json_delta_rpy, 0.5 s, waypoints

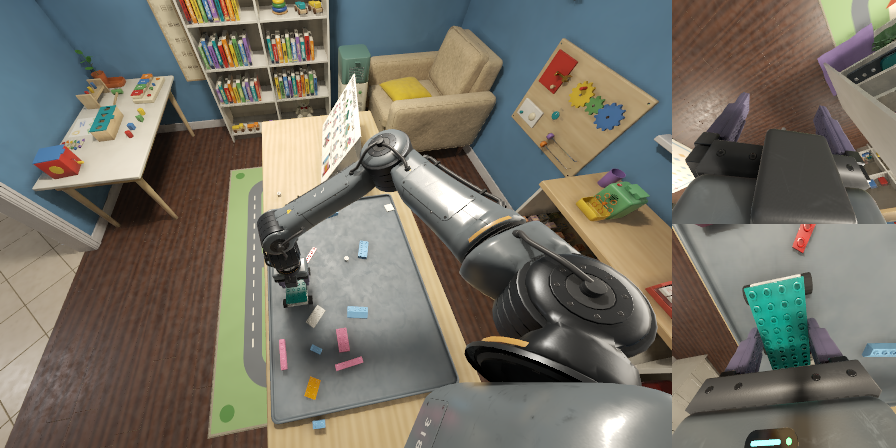R 461 -203 70, 0 0 -100, -73 -68 0, 63. L 209 610 97, 0 0 -100, 0 -100 0, 94. Base. Head -55 58. Camera 201 -57 833, 31 -44 -84, -82 -58 0

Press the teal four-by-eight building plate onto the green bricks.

{"right": {"position": {"x": -2.5, "y": 0.0, "z": -4.5}, "rotation": {"roll": -0.1, "pitch": 0.2, "yaw": 0.0}, "grip": 0.83}, "left": {"position": {"x": -2.0, "y": 1.2, "z": 0.5}, "rotation": {"roll": 0.1, "pitch": 0.1, "yaw": 0.0}}, "base": {"forward": -0.2, "left": -0.1, "turn_left": 0.0}}
